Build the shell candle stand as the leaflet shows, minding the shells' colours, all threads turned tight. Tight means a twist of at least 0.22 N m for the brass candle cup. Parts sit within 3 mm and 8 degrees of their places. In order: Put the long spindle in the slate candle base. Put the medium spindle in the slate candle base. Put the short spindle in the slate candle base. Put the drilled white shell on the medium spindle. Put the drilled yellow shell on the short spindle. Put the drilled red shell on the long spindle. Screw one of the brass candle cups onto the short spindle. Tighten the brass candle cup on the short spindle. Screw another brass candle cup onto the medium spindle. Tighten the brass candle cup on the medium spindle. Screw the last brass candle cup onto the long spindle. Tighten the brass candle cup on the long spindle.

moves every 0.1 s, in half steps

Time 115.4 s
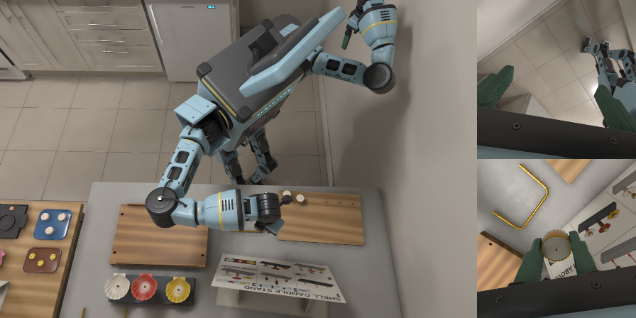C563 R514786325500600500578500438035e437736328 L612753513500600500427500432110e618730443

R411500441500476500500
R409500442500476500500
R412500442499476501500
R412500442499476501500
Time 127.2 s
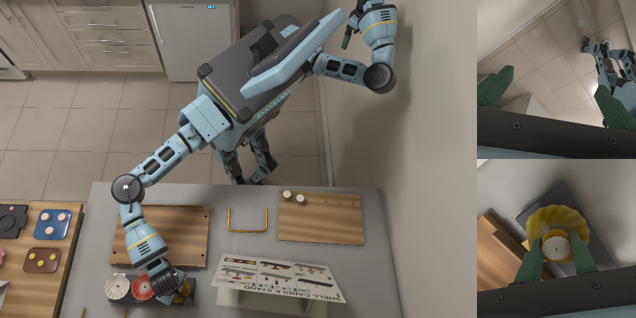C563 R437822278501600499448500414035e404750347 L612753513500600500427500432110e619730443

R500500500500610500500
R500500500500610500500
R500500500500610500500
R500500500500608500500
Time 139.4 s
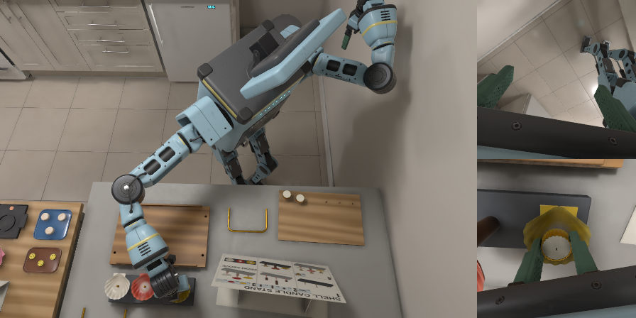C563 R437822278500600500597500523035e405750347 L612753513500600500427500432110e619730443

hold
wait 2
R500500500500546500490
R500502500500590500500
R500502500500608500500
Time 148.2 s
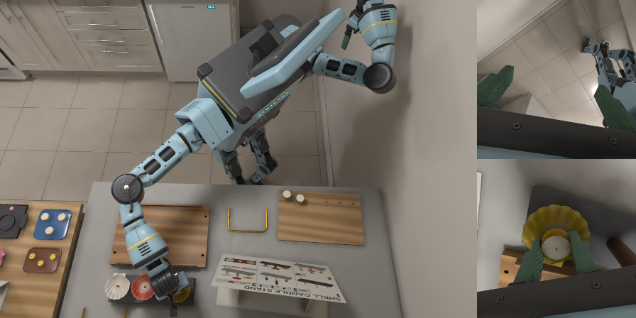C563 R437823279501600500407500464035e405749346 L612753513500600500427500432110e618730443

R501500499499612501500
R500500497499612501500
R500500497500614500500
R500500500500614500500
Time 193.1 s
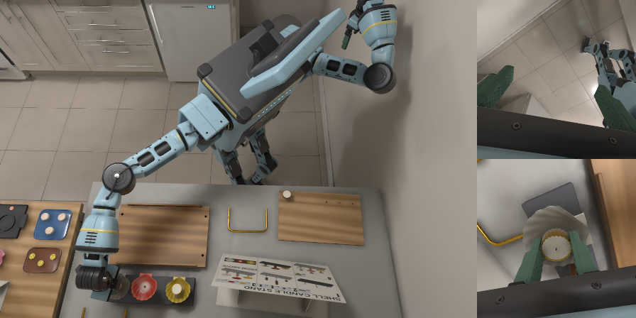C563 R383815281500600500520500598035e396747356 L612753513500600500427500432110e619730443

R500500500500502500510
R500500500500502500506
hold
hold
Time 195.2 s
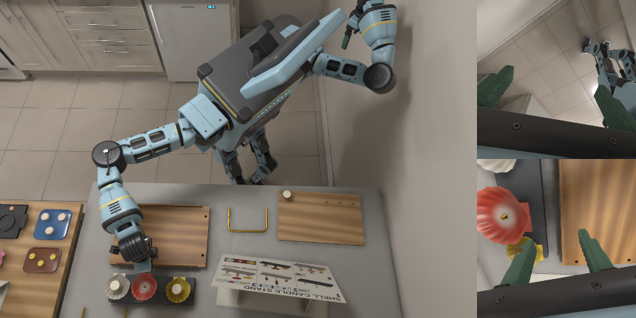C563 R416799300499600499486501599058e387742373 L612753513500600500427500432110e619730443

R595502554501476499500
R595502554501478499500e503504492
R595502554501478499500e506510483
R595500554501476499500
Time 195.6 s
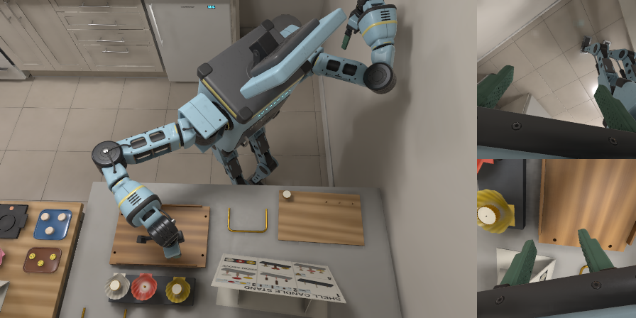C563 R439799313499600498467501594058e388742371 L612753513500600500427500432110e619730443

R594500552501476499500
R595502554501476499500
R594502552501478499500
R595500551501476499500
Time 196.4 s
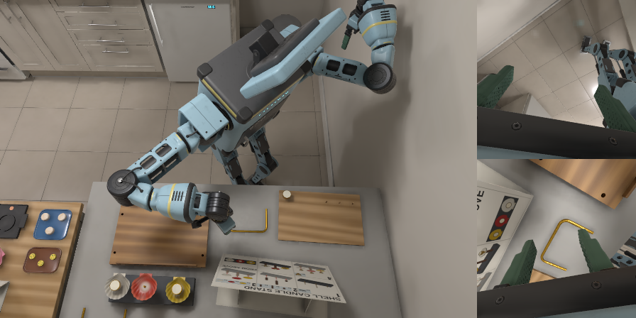C563 R480798332500600499436501577058e405749346 L612753513500600500427500432110e619730443

R602498534500478500500
R599500540500478500500e599526431
R594500547500480500500
R593500554500480500500
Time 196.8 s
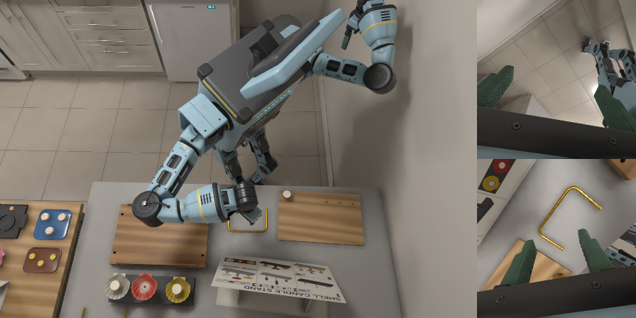C563 R502798340500600498425501566058e426755331 L612753513500600500427500432110e619730443

R589500562501478499500
R583502567501478499503
R576504574500478500500
R572504578500476500500e614508485
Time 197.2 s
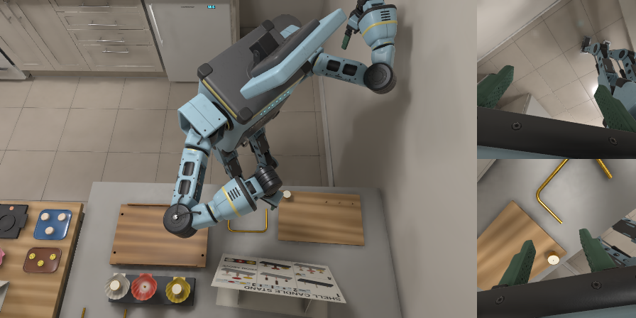C563 R518798352500600499417501555061e451760324 L612753513500600500427500432110e619730443

R576510574501474499500
R581522562501474499500
R574548549500472500500
R564568537499470499500
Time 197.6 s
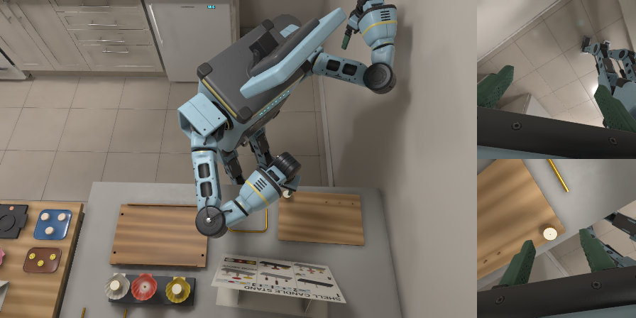C563 R536804368500600498407500536061e475764324 L612753513500600500427500432110e618730443

R543586526501472499500
R525590515501476499500
R512576508500482497500
R507552502500490497500e500518503
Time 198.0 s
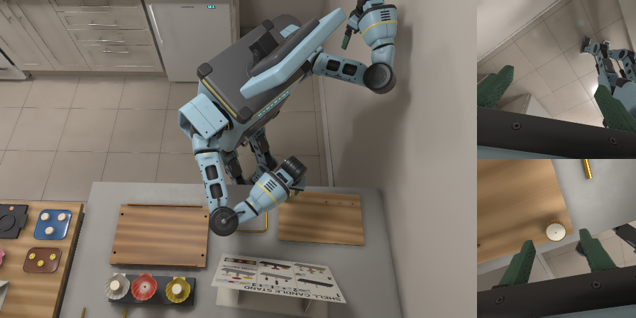C563 R543821372500600499402500519061e481773327 L612753513500600500427500432110e618730443

R503524500500496500500e500504500
R500508500500498500500
hold
hold
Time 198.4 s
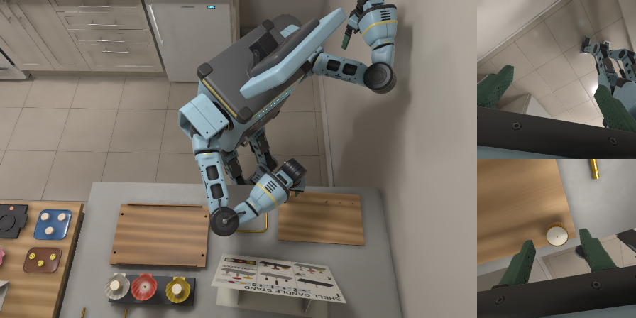C563 R544825372501600499401501516061e481774328 L612753513500600500427500432110e619730443

R500512503
R503526506
R502540509
R504548507
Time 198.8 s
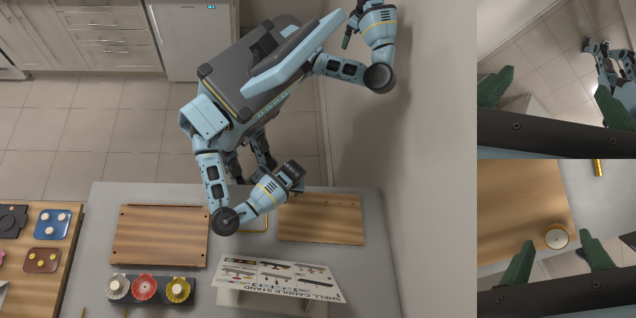C563 R544830373500600499401501516061e481777328 L612753513500600500427500432110e619730443

R503542506
R500530503
R499516499
hold
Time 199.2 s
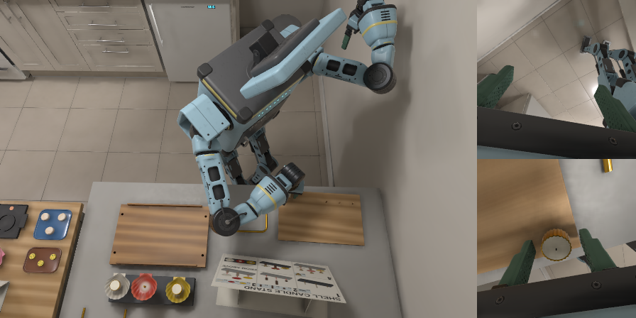C563 R544836374500600499401501516061e481780330 L612753513500600500427500432110e619730443

R500500500
R500498500500500500494
hold
R500500500500500500494
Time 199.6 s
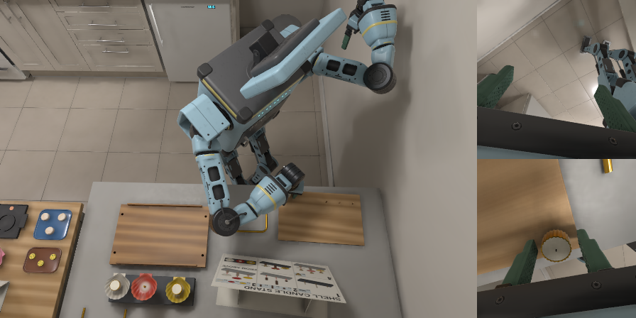C563 R544837374500600499401501516055e481780330 L612753513500600500427500432110e619730443

hold
R500500500500500500494
hold
R500500500500500500494
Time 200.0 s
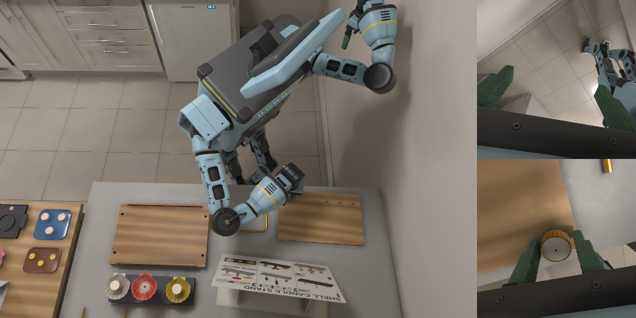C563 R544837374500600499401501516044e481780330 L612753513500600500427500432110e619730443

hold
R500500500500500500494
hold
R500500500500500500494
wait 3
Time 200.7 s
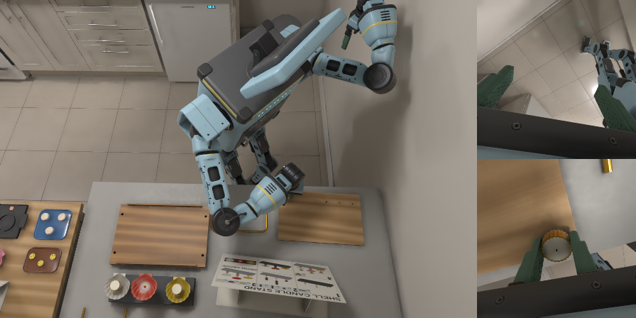C563 R544837374500600499401501516035e481780330 L612753513500600500427500432110e619730443

R500482500
R500460500
R495432494500496500500
R484416488500488500500
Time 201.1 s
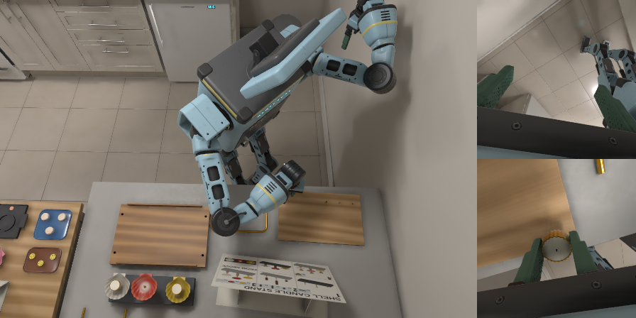C563 R544829373501600499401501515035e481777328 L612753513500600500427500432110e619730443

R468420477500478500500e470446479
R455436468501468501500
R448444464501462501500
R448446461499462501500
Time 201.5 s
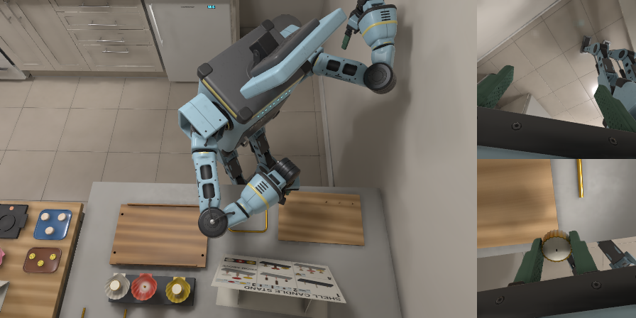C563 R536815368501600499400501497035e471767324 L612753513500600500427500432110e619730443

R449448462499462501500
R448448461500462500500
R448450455501462501500
R448454450501462501500
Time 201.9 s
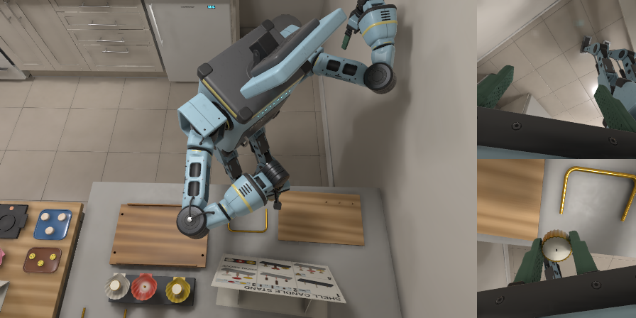C563 R524802359501600499406500466035e456759323 L612753513500600500427500432110e619730443

R444460442500462500500
R436468439499462501500
R423478437499462501500
R414488438500464500500
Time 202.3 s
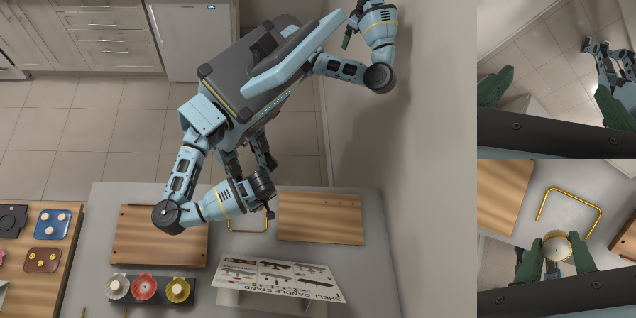C563 R510795346500600499419500441035e436755327 L612753513500600500427500432110e619730443

R406494442500464500500
R406500448500464500500
R406502448500464500500
R406500442499466501500
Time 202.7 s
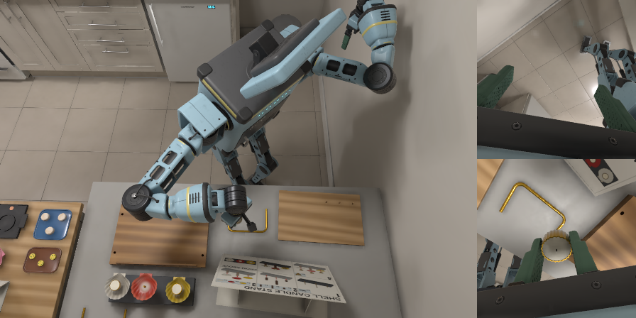C563 R490795334501600500438500422035e413751339 L612753513500600500427500432110e619730443

R408500438499466501500
R411500435500464500500
R411500435500464500500e452490552
R409500434499464501500
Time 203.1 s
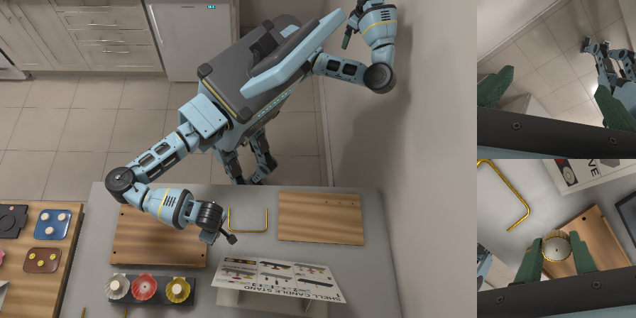C563 R472795322500600500457500410035e400748352 L612753513500600500427500432110e619730443

R412500434499464501500
R411500435500464500500
R411500435500464500500
R411500435499464501500
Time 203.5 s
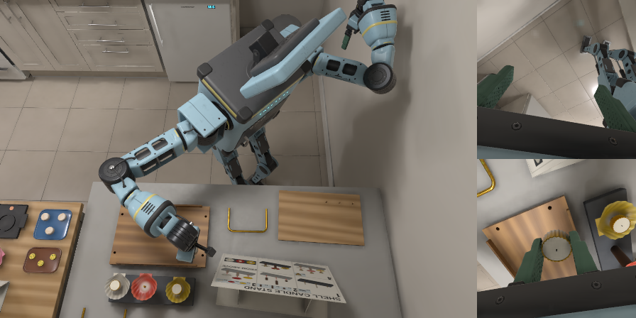C563 R451795306501600500485500401035e394746359 L612753513500600500427500432110e618730443

R415502437499462501500e495504507
R416504438499462501500
R418508440500462500500
R422508444500460500500
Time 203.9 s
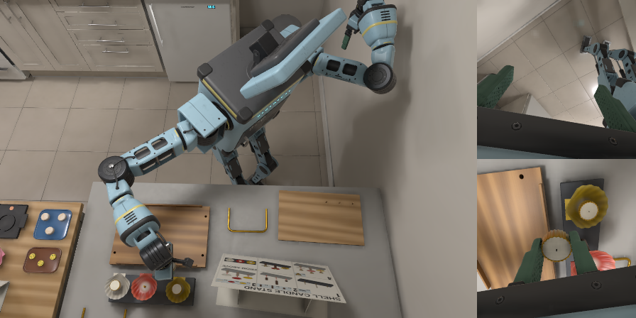C563 R435796295500600500509500400035e394746360 L612753513500600500427500432110e619730443

R427510447499460501500
R430512447499462501500
R434514449499462501500
R438512453499462501500
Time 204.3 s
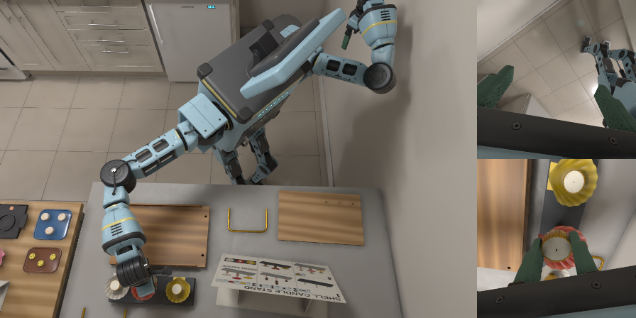C563 R417798282501600500539500408035e396747356 L612753513500600500427500432110e619730443

R452508463500470500500
R469506475500476500500
R485504487499454501500
R496500496499428501500
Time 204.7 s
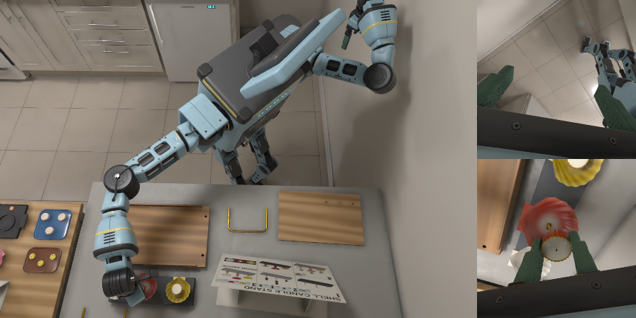C563 R409800276501600500562499422035e399747353 L612753513500600500427500432110e619730443

R501498499500416500500e500506503
R503500500500414500500
R501500499500412500500
R500500500500418500500
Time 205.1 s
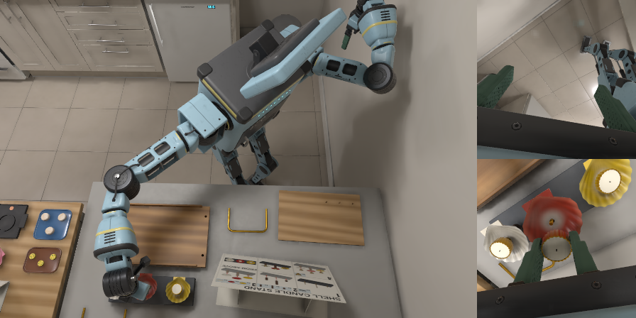C563 R410800276501600500594499465035e399748353 L612753513500600500427500432110e619730443

R500500500500450500500
R501500501500482500500
hold
R500500500
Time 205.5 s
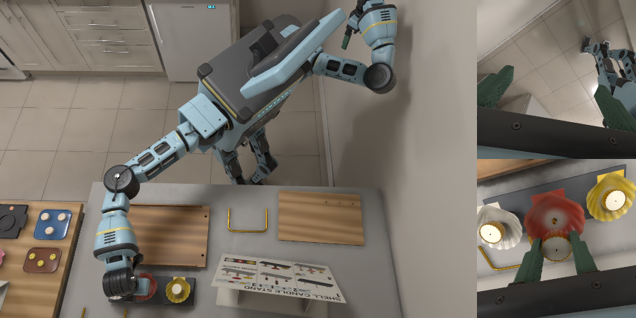C563 R410800276501600500600499496035e399748353 L612753513500600500427500432110e619730443

R499500501
R500500508
R501502518
R500506521
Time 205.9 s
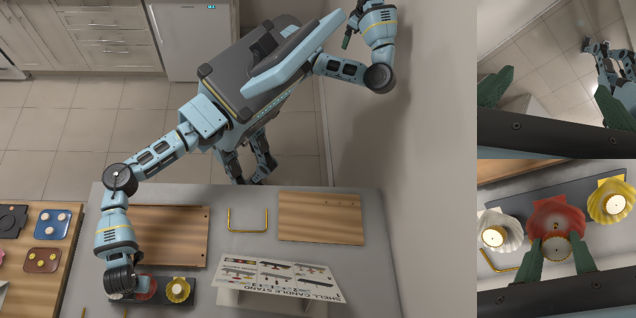C563 R410800278501600500600499496035e398747355 L612753513500600500427500432110e619730443

R501510516
R500512508
R500512503
R500514500
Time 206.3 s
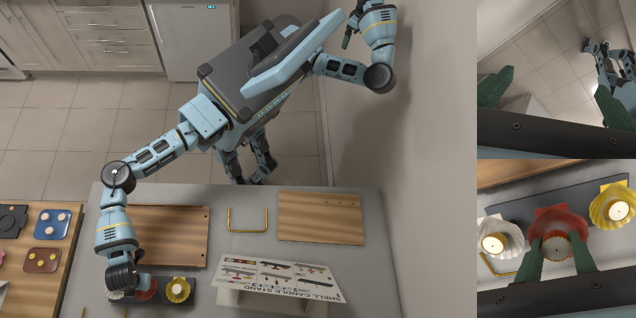C563 R410803280501600500600499496035e396747356 L612753513500600500427500432110e619730443

R500514500500498500500
R500512500
R500512500
hold
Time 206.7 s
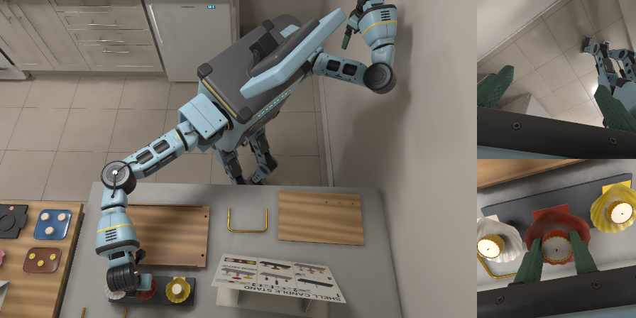C563 R410805280501600499600499496035e396747356 L612753513500600500427500432110e619730443

hold
R500504500501546501490
R500504500501590501500e501506499
R500504500500608500500
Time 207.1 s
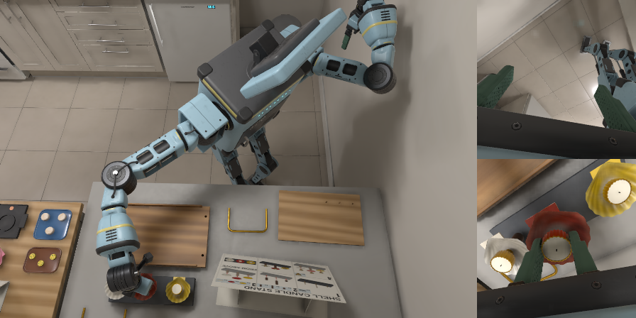C563 R410805280501600500594499465035e396747356 L612753513500600500427500432110e619730443

R500502500500610500500
R500504500500610500500
R500504500500610500500
R500504500501610499500e500504500
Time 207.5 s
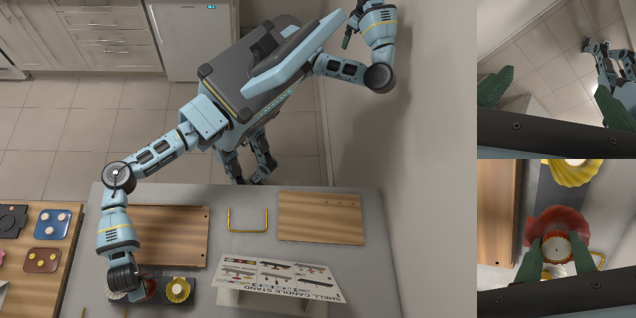C563 R410805280501600500540499408035e397747356 L612753513500600500427500432110e619730443

R500502500501612499500
R500502500500612500500
R500504500500610500500
R500504500500610500500
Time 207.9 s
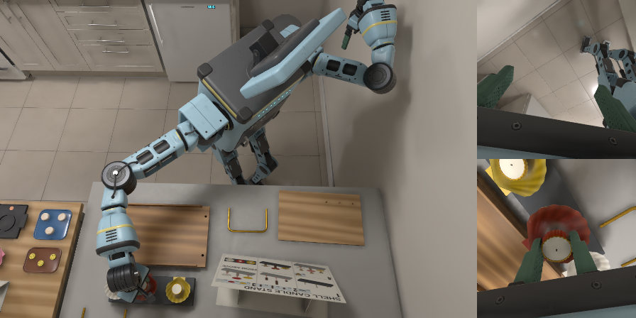C563 R410805280501600500460500408035e397747356 L612753513500600500427500432110e619730443

R500504500500610500500e498504504
R500504500500610500500
R500502500500610500500
R500504500500612500500
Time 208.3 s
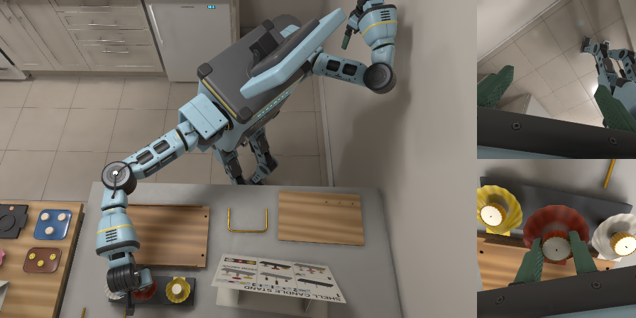C563 R410805280501600500403500475035e397747356 L612753513500600500427500432110e619730443

R500504500500610500500
R500504500500610500500e498504504
R500504500500612500500
R500504500500610500500
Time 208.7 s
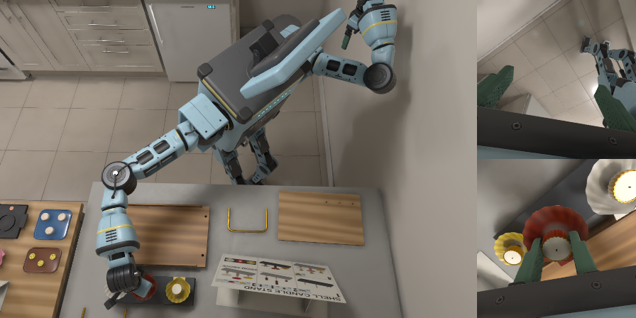C563 R410805280501600500416501553035e397747356 L612753513500600500427500432110e619730443

R500504500500610500500
R500504500500610500500
R500504500500610500500e499506501
R500502500500610500500
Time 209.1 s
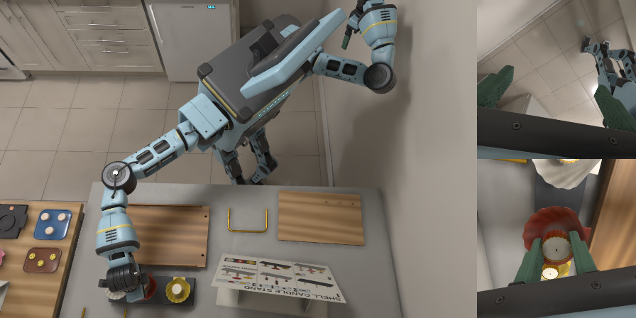C563 R409806280501600500480500598035e397747356 L612753513500600500427500432110e619730443

R500502500500612500500
R500502500500612500500
R500504500500610500500
R500504500500610500500
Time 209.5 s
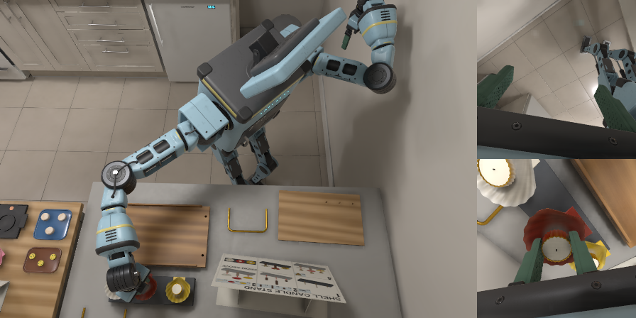C563 R410806280501600500558500582035e397746356 L612753513500600500427500432110e618730443

R500504500500602500510
R500504500500564500508e500506497
R500500500500524500500
hold
